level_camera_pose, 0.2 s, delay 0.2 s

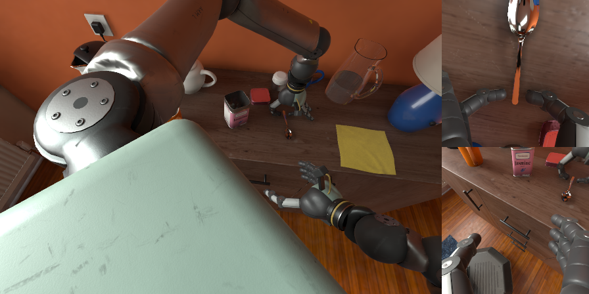R 180 527 182, -39 65 65, 86 0 51, 106, tips 0 -63 145, 23 61 147, 0 61 147, -23 61 147. L 248 634 494, 3 100 0, -100 3 3, 25, tips 0 23 129, 23 -99 132, 0 -20 131, -23 -99 132. Camera 635, -1 88 48, 100 1 0
R545632296461565565586500551106t500500500i500500500m500500500r500500500 L562658373503600500400503503025t500500500i500500500m500500500r500500500

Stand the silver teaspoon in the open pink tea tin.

R545632295461565565586500551107 L562660373503600500400503504025t500500499i500496496r500496496
